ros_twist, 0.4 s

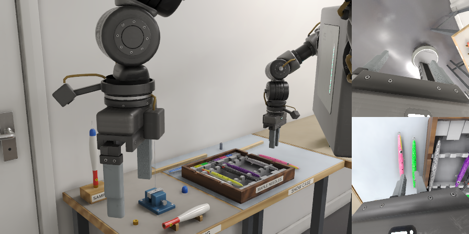R 211 -579 88, 0 0 -100, 41 91 0, 23. L 436 410 338, 0 0 -100, 0 -100 0, 110. Camera 265 880 571, 21 -94 -26, -98 -22 0

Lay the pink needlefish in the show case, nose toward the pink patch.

right_twist: {linear: {x: -0.038, y: -0.047, z: -0.070}, angular: {x: 0.00, y: 0.00, z: -0.41}}
right_gripper: {position: 0.023}
left_twist: {linear: {x: 0.000, y: 0.000, z: 0.000}, angular: {x: 0.00, y: 0.00, z: 0.00}}
left_gripper: {position: 0.110}
